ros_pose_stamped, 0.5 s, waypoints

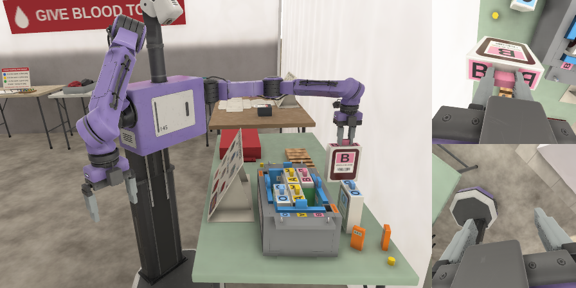R 375 -405 324, 0 0 -100, 0 -100 0, 94. L 606 482 283, -1 0 -100, -74 -67 0, 32. Base. Camera 1016 -671 724, -66 66 -36, 72 69 -5
right_pose: {position: {x: 0.3746, y: -0.4054, z: 0.3235}, orientation: {x: 1.000, y: 0.000, z: 0.000, w: 0.000}}
right_gripper: {position: 0.0940}
left_pose: {position: {x: 0.6062, y: 0.4822, z: 0.2825}, orientation: {x: -0.914, y: 0.406, z: 0.003, w: 0.000}}
left_gripper: {position: 0.0317}
base: {forward: 0.0000, left: 0.0000, turn_left: 0.000}

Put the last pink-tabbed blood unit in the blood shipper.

right_pose: {position: {x: 0.3733, y: -0.4062, z: 0.3235}, orientation: {x: 1.000, y: 0.000, z: 0.001, w: 0.000}}
left_pose: {position: {x: 0.6054, y: 0.4397, z: 0.3725}, orientation: {x: -0.952, y: 0.306, z: -0.002, w: 0.003}}
left_gripper: {position: 0.0216}
